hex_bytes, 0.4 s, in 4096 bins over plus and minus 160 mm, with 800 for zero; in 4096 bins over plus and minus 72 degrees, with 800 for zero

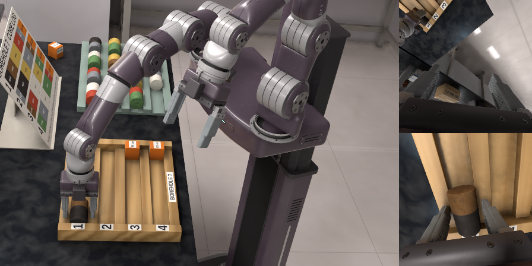R -170 1190 1245, 0 100 -1, 99 0 11, 61. L 73 786 1100, -28 92 -28, 70 0 -71, 94. Base. Camera 2080, 7 58 81, 99 -13 0

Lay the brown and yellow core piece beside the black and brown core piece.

8A581560E7FF8028075B2800800800800800800000800800800
